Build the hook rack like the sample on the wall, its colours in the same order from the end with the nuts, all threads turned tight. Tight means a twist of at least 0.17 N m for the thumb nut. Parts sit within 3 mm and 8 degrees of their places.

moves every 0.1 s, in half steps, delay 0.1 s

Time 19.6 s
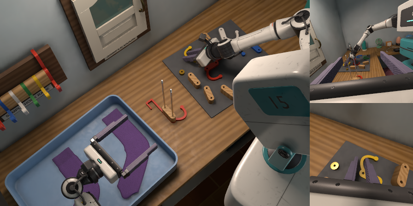C562 R510828485444572541559500580013e608736446 L470754363573507568568501427128e469774265

hold
hold
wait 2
R500474503 L509496511492494494460
R500446500500498500500 L518490521481486485460
R502430485493488498500 L529484530472476477460
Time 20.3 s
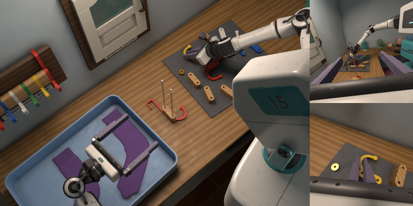C562 R510824486444572541559500580012e609735446 L471753365571508570571495429128e469774264

R503430470487478498500e536456498 L536480538465472472500
R502446463485472498500e534472494 L534484536468474472460e500492482
R503464460483470499500e527488495 L528486532473478476460e494490481
R504470459483468499500e524500495 L524490527476480479460
R503466452479464500500e522512494 L525486529473478478500
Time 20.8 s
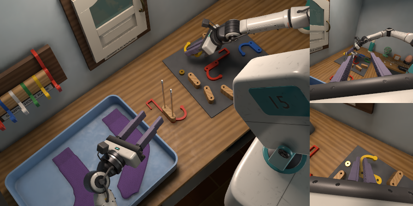C562 R511809477439577519540510591012e617726445 L479749374556515582579459454052e469773257

R505460442474458501500e516522494 L530486532470476475500
R507454435470454505500 L533486535468474472500
R509446428465450509500 L537484537462470469500
R509440425461448516500 L543482540460468466500
R509438425457450521500 L544482541458466465500e468450560
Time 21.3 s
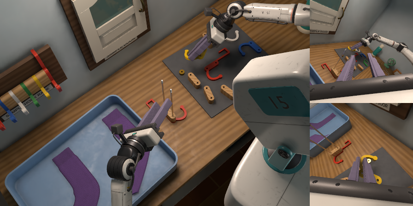C562 R514797460437572471500537593012e621730444 L489745383540530587572431491043e462763258

R509436428457454527500 L541484541457466463500
R510432430455460534500 L543484540457466463500
R510432433454468538500 L544484538458466465500
R510432438452474542500 L546482537458466465500
R511432443453482546500 L546482537458466465500
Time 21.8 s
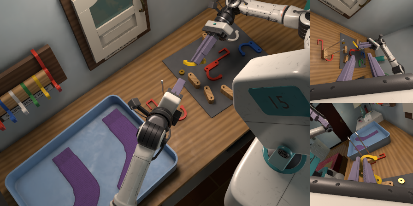C562 R516778441441531425453562563012e613736445 L501740395527553581541418540043e456748281

R511430445454492548500 L544484536460468466500
R511430448454500548500 L543486531462470469500
R510432454456510549500 L534488524472476477500
R510434460458518550500e533526487 L522490516481484485500
R508438464460526546500e533520487 L510494505492494491500
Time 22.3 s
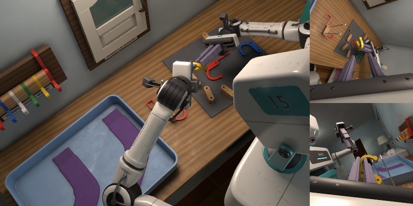C562 R519759427442469425424553538012e615747443 L512737403523571566505431572043e460731306

R508440467462534544500e531520486
R506442468466542540500 L500500500
R508446472469548535500
R509450474472550532500
R509452474474552531500
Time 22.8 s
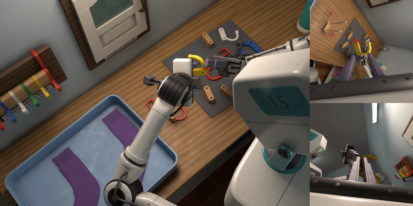C562 R522744418441427465424537553012e625752439 L513736404524572565502432573043e461730308

R510454475476554527500
R513460478477552523500
R510470484483542517500e477546483
R506480489489528512500e477532489
hold
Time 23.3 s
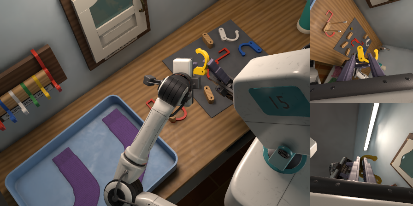C562 R524733413452413508445537575012e623764434 L513736403525571566502432573043e461730308

hold
R502500499 L501502502
R502500499500502500500 L503514513498498501500
L508528525497498500500
L511532528
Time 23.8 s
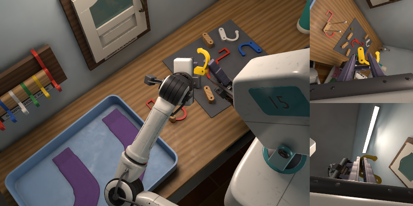C562 R525732412453412510448537577012e621766433 L513738405524572565502433574043e462730309

L508528525500498500500
L507524520
L506520516
L504510510
hold
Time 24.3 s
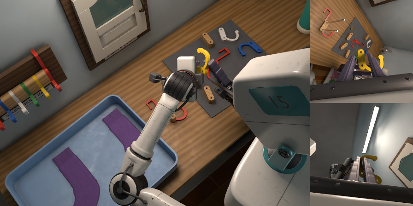C562 R525732412453412510448537577012e621766433 L516745411523572565501433574043e464733312

hold
L502500499500500500460
L500500500500500500460
L500500500500500500460
hold
L500500500500500500472
L500500500
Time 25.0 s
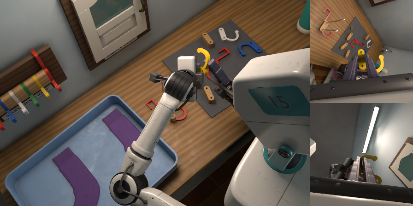C562 R525732412453412510448537577012e621766433 L516745411523572565501433574023e464733313

hold
hold
R500500500500500500519
hold
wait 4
R506512498
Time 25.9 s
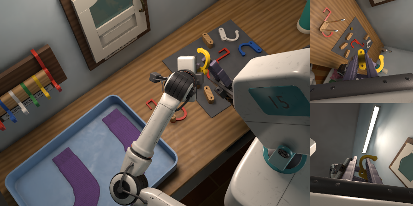C562 R525732412453412510448537577031e621766433 L516745411523572565501433574023e464734313

R517536495
R530548501 L495504497498504507500
R533542511 L482512489496508520500
R539526530 L469522482493514535500
R547510554 L456530477492518549500
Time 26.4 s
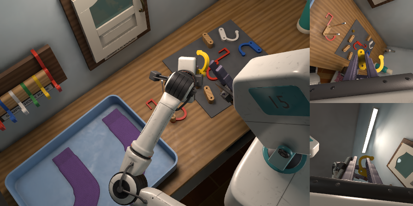C562 R531742414453412510448537577031e624767431 L513747410518576563511435575023e464732312

R549500566 L451532474491520556500
R541498559 L448532471490522559500
R526500539 L445532471489524560500
R510500515 L444532469489522560500
L445530471488522559500
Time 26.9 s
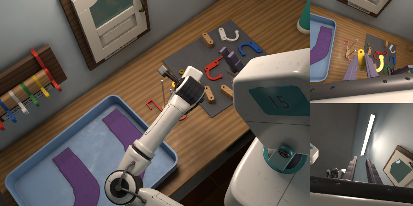C562 R541742427453412510447537577031e632757433 L499756402486583555557461573023e463723310

R500500500 L449528475489522557500
L457522479491518548500
L467516484493514535500
L479510489496508522500
L493504495498502510500
